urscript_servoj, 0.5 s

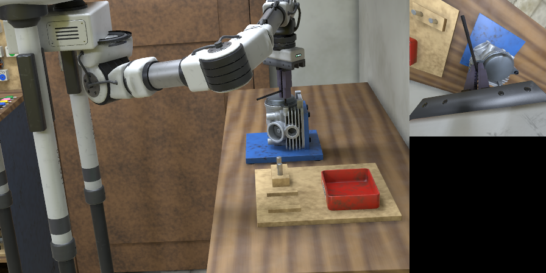R joints 39 98 -76 112 103 -99 -145, 661 137 175, 0 0 -100, -64 77 0, 4. Torso joints 642. Base. Camera 628 -1573 657, -10 94 -32, 99 8 -8
servoj([0.6813, 1.7159, -1.3326, 1.9596, 1.7966, -1.7301, -2.5265])
rq_move(245)
set_torso([0.642])
set_base([0.000, 0.000, 0.0000])

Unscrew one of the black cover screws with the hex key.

servoj([0.6994, 1.8212, -1.4017, 1.9599, 1.8642, -1.6270, -1.3931])
rq_move(255)
set_torso([0.643])
set_base([0.000, 0.000, -0.0001])
